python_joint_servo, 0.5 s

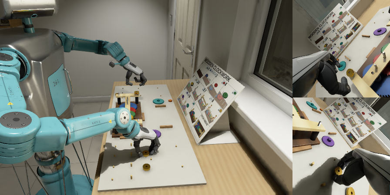R joints 73 63 -88 107 52 -43 37, 512 -271 25, 0 0 -100, 94 35 0, 29, tips 15 25 125, 23 70 125, 7 68 126. L joints 73 45 -71 122 44 -82 62, 484 149 122, 0 0 -100, -99 17 0, 22, tips 16 -21 107, 17 -73 108, 6 -43 74. Torso joints 322. Base. Camera 480 -863 564, 5 89 -45, 100 -6 -1
right.servo_j([1.278, 1.092, -1.530, 1.860, 0.910, -0.759, 0.651])
right.gripper.move(0.029)
right.move_thumb(0.015, 0.025, 0.125)
right.move_index(0.023, 0.070, 0.125)
right.move_middle(0.007, 0.068, 0.126)
left.servo_j([1.272, 0.793, -1.245, 2.134, 0.765, -1.438, 1.090])
left.gripper.move(0.022)
left.move_thumb(0.016, -0.021, 0.107)
left.move_index(0.017, -0.073, 0.108)
left.move_middle(0.006, -0.043, 0.074)
torso.move(0.322)
base.move(0.000, 0.000, 0.000)

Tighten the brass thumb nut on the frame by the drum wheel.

right.gripper.move(0.008)
right.move_thumb(0.015, 0.028, 0.124)
right.move_index(0.023, 0.062, 0.125)
right.move_middle(0.007, 0.064, 0.125)
left.move_index(0.016, -0.073, 0.108)
